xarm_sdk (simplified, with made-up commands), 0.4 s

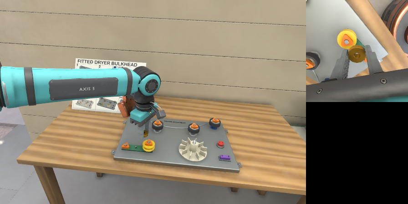R 521 -286 128, 0 0 -100, -99 14 0, 32. Camera 29 -547 595, 78 36 -50, 44 -90 4
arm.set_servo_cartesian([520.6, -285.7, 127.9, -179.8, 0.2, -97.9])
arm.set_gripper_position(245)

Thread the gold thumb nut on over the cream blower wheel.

arm.set_servo_cartesian([576.3, -383.1, 127.3, -180.0, 0.1, -82.5])
arm.set_gripper_position(170)
